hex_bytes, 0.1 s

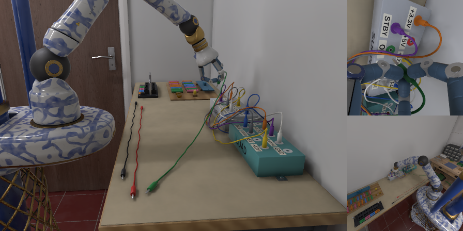R 186 212 1107, 51 86 4, 85 -50 -17, 9, tips 0 -12 131, 12 5 132, -12 5 132. Base. Camera 1215, 0 31 95, 100 0 0

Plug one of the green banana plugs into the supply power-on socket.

7D07DE8CD79D80E72CFFF800800800800800800800800800800800800
